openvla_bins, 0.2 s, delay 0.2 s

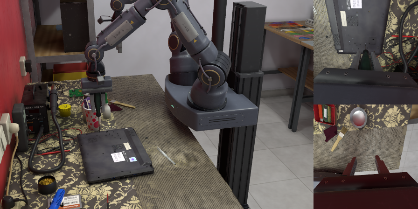R -190 -281 1888, -1 91 40, -24 -39 89, 50. L -224 15 1428, -1 91 41, -97 9 -22, 26. Base. Camera 747, 1 -91 -41

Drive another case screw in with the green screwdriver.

128 128 128 128 128 128 117 128 133 130 128 128 128 0 128 128 128
